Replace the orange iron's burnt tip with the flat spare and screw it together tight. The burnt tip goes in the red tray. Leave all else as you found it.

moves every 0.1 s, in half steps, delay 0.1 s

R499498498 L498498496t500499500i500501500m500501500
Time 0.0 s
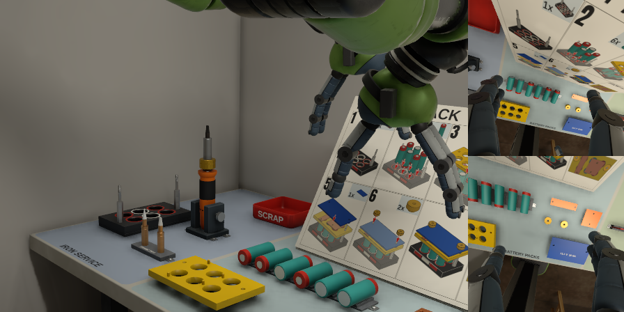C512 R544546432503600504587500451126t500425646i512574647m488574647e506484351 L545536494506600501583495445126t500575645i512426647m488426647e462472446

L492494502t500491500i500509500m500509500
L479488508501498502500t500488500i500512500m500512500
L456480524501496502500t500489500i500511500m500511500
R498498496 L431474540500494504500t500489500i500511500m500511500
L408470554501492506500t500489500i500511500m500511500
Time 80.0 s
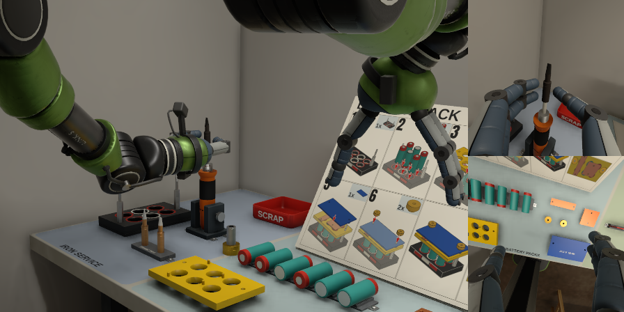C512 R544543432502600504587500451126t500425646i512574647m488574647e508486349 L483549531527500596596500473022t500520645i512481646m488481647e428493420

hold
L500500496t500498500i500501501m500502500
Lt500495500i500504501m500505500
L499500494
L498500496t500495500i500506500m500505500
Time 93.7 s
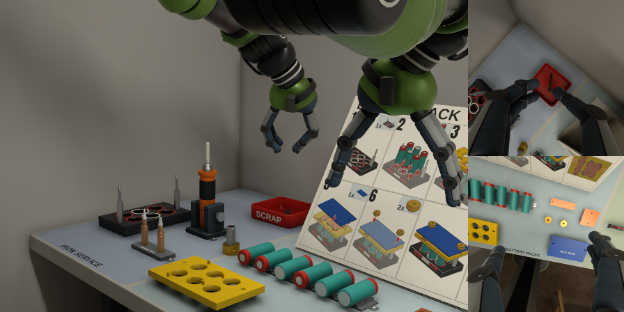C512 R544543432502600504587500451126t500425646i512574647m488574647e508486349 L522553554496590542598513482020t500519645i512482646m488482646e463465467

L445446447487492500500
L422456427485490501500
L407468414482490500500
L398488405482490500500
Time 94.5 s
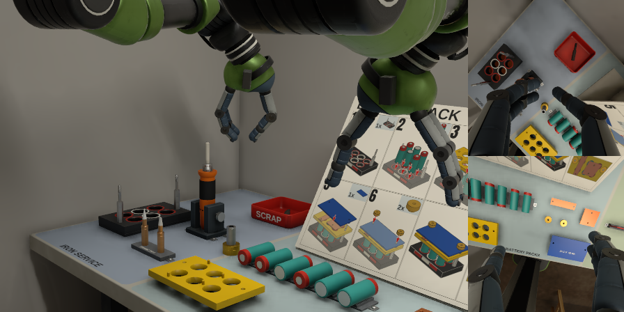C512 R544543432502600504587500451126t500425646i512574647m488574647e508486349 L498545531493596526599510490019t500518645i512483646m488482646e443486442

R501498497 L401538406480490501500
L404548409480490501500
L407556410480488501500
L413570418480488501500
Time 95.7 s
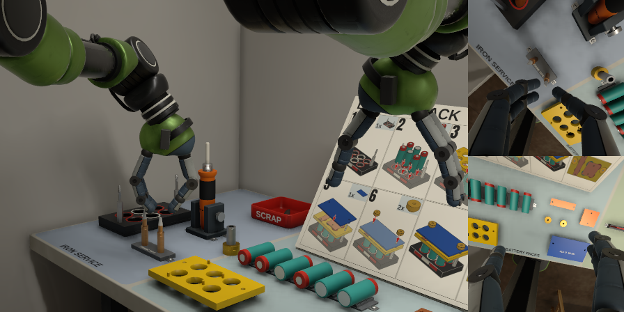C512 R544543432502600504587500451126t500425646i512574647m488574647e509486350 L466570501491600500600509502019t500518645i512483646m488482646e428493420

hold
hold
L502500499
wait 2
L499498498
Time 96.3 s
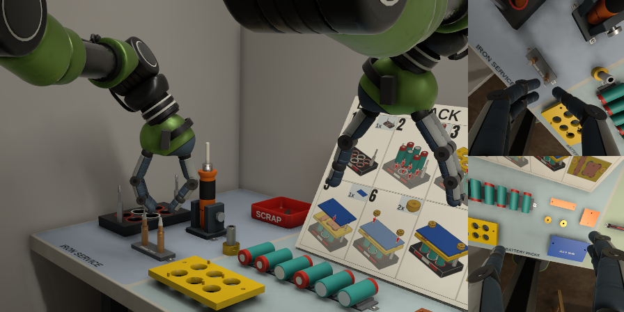C512 R544543432502600504587500451126t500425646i512574647m488574647e508486349 L466570501491600500600509502019t500518645i512483646m488482646e428493420

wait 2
L498514496500498500500
L498530496
L498548496
L499556498
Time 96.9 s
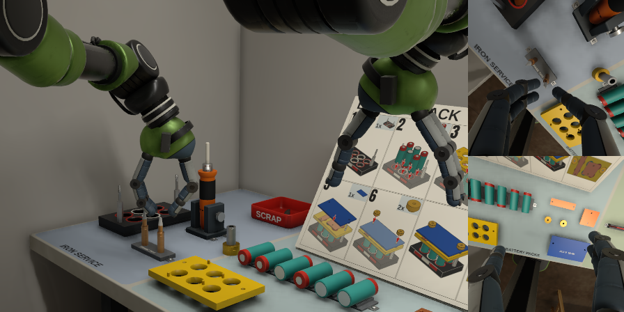C512 R544543432502600504587500451126t500425646i512574647m488574647e508486349 L466571501491600500600509502019t500518645i512483646m488482646e428493420

L499554498
L499546498
L499530498
hold
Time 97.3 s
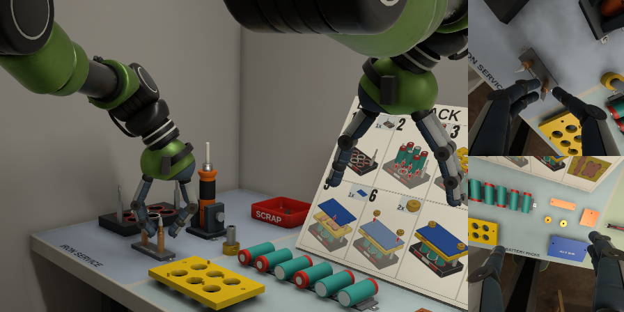C512 R544543432502600504587500451126t500425646i512574647m488574647e508486349 L466581501491600500600509502019t500518645i512483646m488482646e429493423

hold
hold
L501498497
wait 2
L500498496t500495500i500504500m500504500
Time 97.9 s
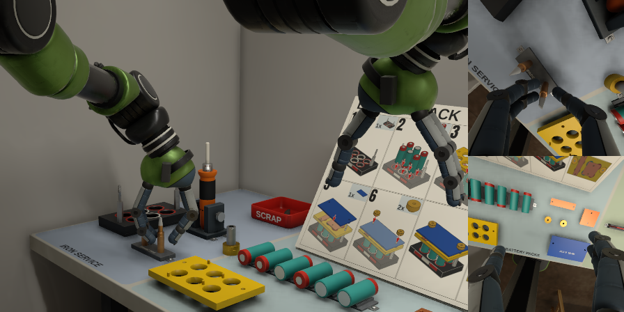C512 R544543432502600504587500451126t500425646i512574647m488574647e508486349 L466583501491600500600509502019t500518645i512483646m488482646e429492424

L501498493500502500500
Lt500495500i500505500
Lt500495500i500505500m500504500
Lt500495500i500505500m500504500
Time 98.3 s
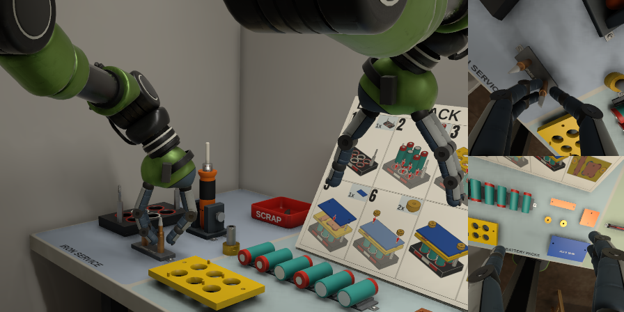C512 R544543432502600504587500451126t500425646i512574647m488574647e508486349 L466583500491600500600509502010t500514645i512487646m488486646e429492424

Lt500495500i500505500
L499498498t500495500i500500499m500504500
Lt500501500i500499500m500504501
Lt500501500
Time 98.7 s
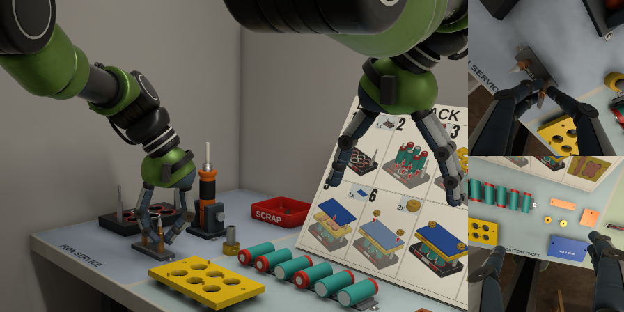C512 R544543432502600504587500451126t500425646i512574647m488574647e508486349 L466583500491600500600509502003t500509646i512489647m488489646e429492424

Lm500505500
Lt500497499i500501500m500502499
L499496498t500495498i500503499m500502498
L499486498
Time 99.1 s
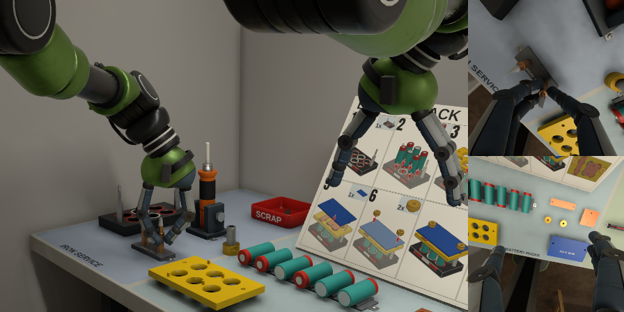C512 R544543432502600504587500451126t500425646i512574647m488574647e508486349 L466583500491600500600509502002t500510646i512488647m488493647e429492424

L499474498m500501499
L501460497i500503499
L503448501
L508430512
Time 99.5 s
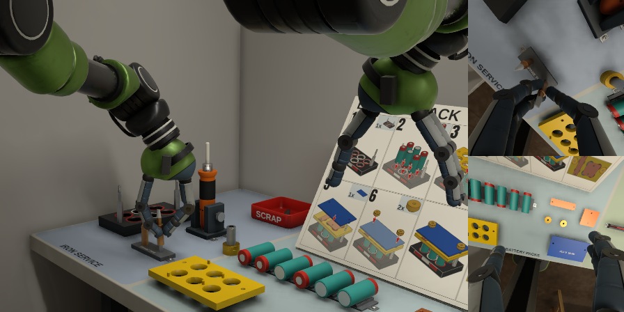C512 R544543432502600504587500451126t500425646i512574647m488574647e508486349 L466580500491600500600509502000t500508645i512488647m488493646e429493423

L517412530
L527402547500502500500
L536398560
L540402569
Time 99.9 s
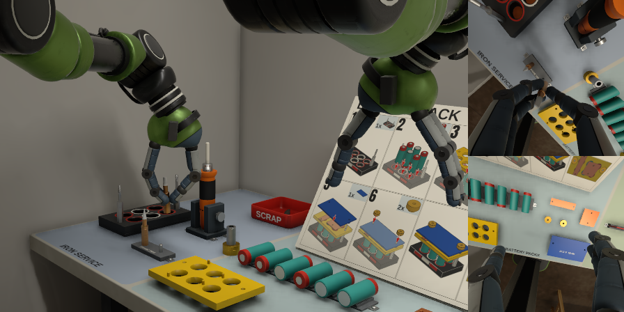C512 R544543431502600504587500451126t500425646i512574647m488574647e508486349 L469565506491600500600509501000t500508645i512489647m488493646e429493424

L543404575500502500500
L545408578
L546412580
L546418580500502500500
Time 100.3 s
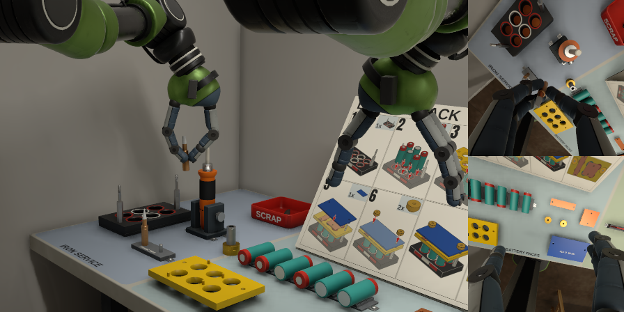C512 R544543432502600504587500451126t500425646i512574647m488574647e508486349 L475551517491600500600509500000t500508645i512489647m488493646e434490435

L543428575
L533452555
L522476536i500504498m500501500
L510494515
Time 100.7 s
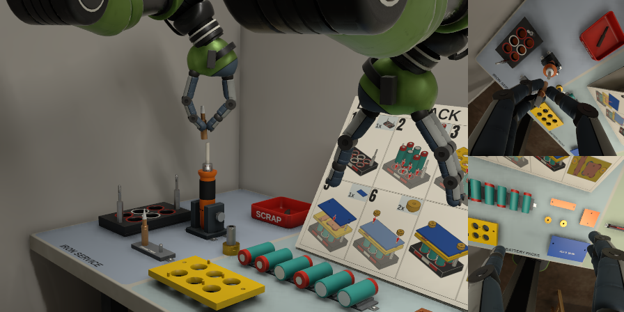C512 R544543432502600504587500451126t500425646i512574647m488574647e508486349 L483539531491600500600509499000t500508645i512489647m488493646e440484449

R498498496
hold
hold
hold
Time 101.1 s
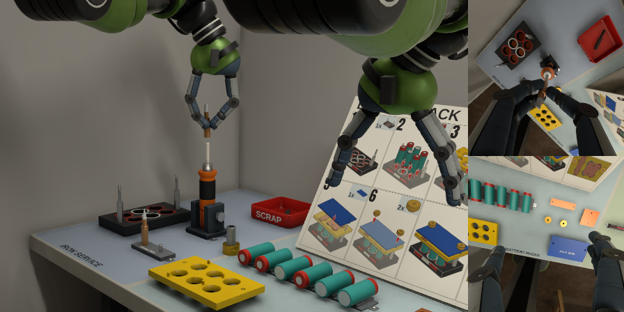C512 R544543432503600504587500451126t500425646i512574647m488574647e508486349 L484539532491600500600509499000t500508645i512489646m488493646e441483451

hold
L502500499499500503500
L502504499495500504500
L503508501495500504500
L502510499495500504500
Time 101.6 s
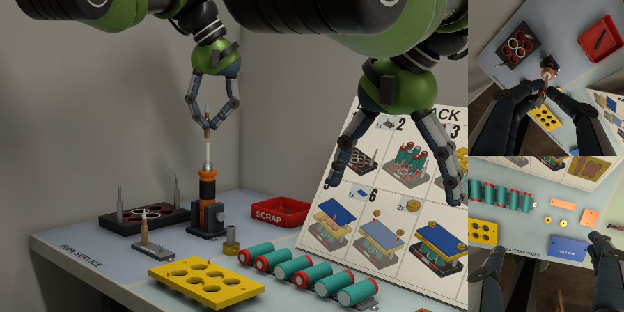C512 R544543432502600504587500451126t500425646i512574647m488574647e508486349 L484539533491600500600509499000t500508645i512489646m488493646e441482452

L502510499
L501512497
L498510496
L498508496
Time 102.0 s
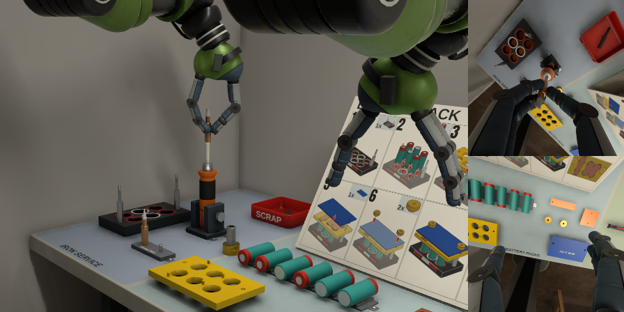C512 R544543432502600504587500451126t500425646i512574647m488574647e508486349 L485542533488599497599512499000t500508645i512489646m488493646e442481454

L498504496
hold
hold
hold
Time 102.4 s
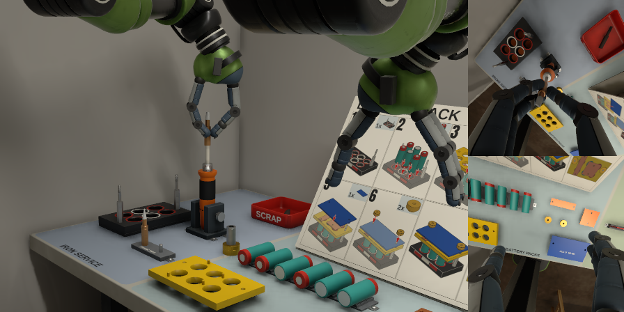C512 R544543432502600504587500451126t500425646i512574647m488574647e508486349 L485543533488599497599512499000t500508645i512489646m488493646e442481454

L498504496
L498512496
L498520496
L499524498
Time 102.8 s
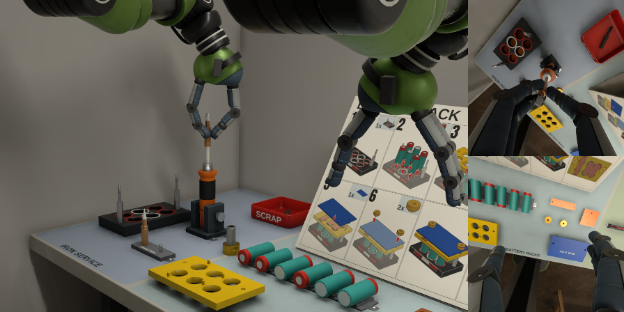C512 R544543432502600504587500451126t500425646i512574647m488574647e508486349 L485544533488599497599512499000t500508645i512489646m488494646e442481454

L499522498
L499520498
L499514498
hold
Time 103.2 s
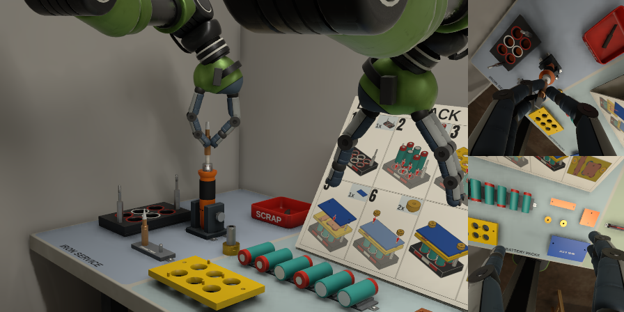C512 R544543432502600504587500451126t500425646i512574647m488574647e508486349 L485548533488599497599512499000t500508645i512490646m488494646e442481454

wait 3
Lt500499500i500501500
Lt500499500i500501500
Lt500502500i500498500m500498500
Lt500503500i500497500m500497500
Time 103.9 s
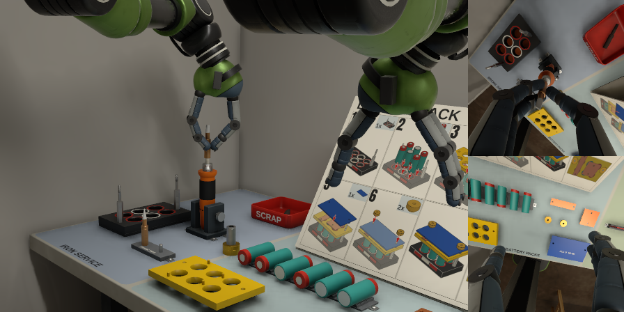C512 R544543432502600504587500451126t500425646i512574647m488574647e508486349 L485549533488599497599512499000t500508645i512490646m488494646e442481454

Lt500504500i500495500m500495500
Lt500509500i500491500m500489500
Lt500510500i500492500m500486500
Li500495500m500487500
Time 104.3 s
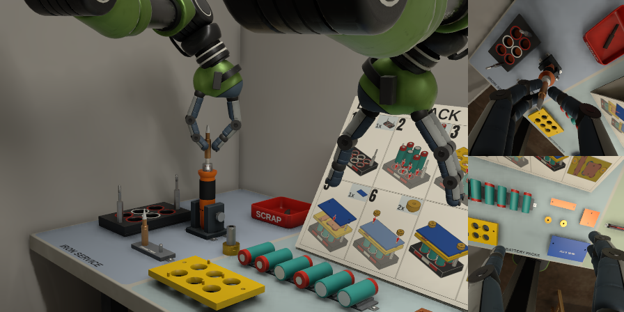C512 R544543432502600504587500451126t500425646i512574647m488574647e508486349 L484549533488599497599512499006t500511645i512486646m488490646e442481454

Lm500494501
Li500500501m500499501
Lm500502501
hold
L499490498
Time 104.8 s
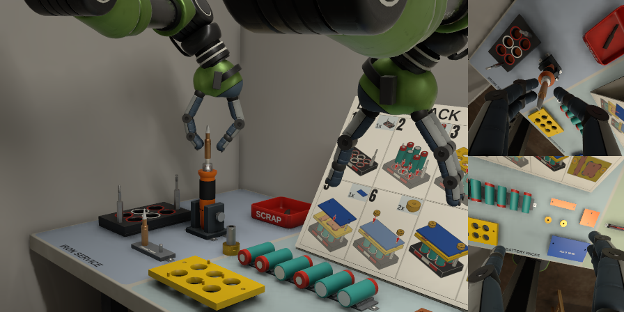C512 R544543432502600504587500451126t500425646i512574647m488574647e508486349 L485549533488599497599512499024t500521645i512480647m488479647e442481454

L499474498
L499450498
L500430496
L502420490500502500500
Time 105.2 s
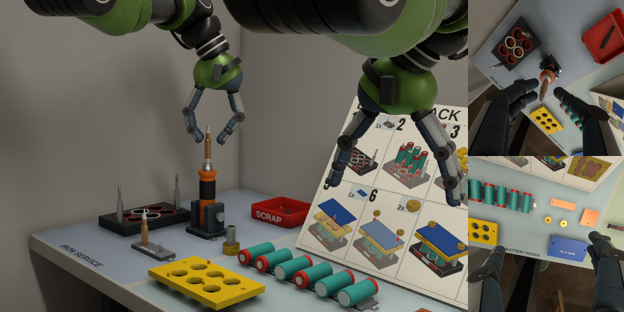C512 R544543432502600504587500451126t500425646i512574647m488574647e508486349 L485544533488599497599512499024t500521645i512480647m488480647e442481454

L506422481500504500500
L514452464500506500500
L523504442500510500500
L529556428501512497500
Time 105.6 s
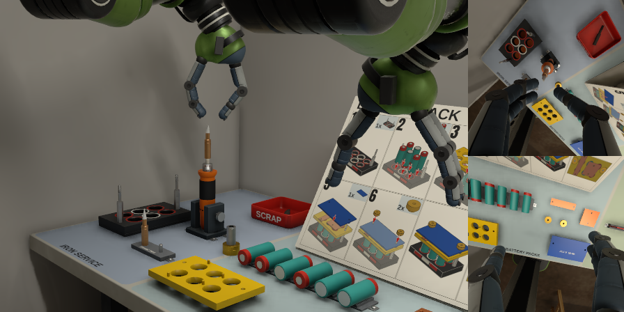C512 R544543432502600504587500451126t500425646i512574647m488574647e508486349 L486534531489599498599511497024t500521645i512480647m488480647e442482452

L532592420501512497500
L529610423503512496500
L529618428503512496500
L526622434503514496500
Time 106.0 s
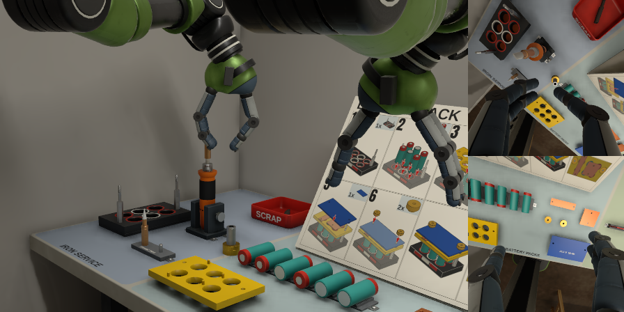C512 R544543432502600504587500451126t500425646i512574647m488574647e508486349 L491549517490599499599510490024t500521645i512480647m488480647e441486443

L526622439503514496500
L519610448501512497500
L513586463502508499500
L507554479502506499500
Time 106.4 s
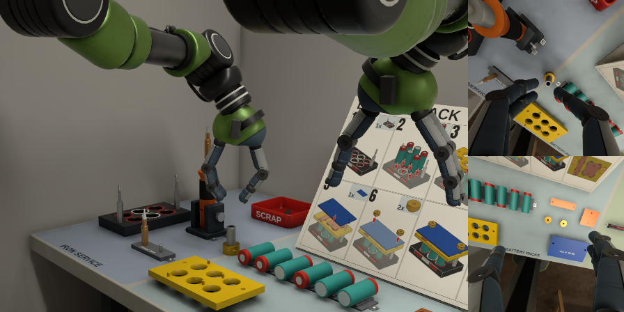C512 R544543432503600504587500451126t500425646i512574647m488574647e508486349 L495569508491600501598509482024t500521645i512480647m488480647e441488438

L504526489
hold
hold
hold
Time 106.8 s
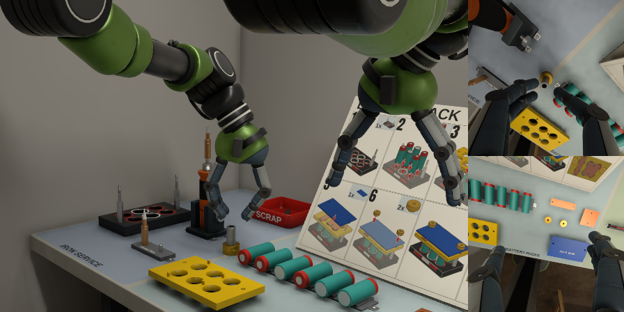C512 R544543432502600504587500451126t500425646i512574647m488574647e508486349 L496574506491600502598509480024t500521645i512480647m488480647e442488439

L497508495
L496520493501498497500
L496532493
L498538496
L499536498500500500500
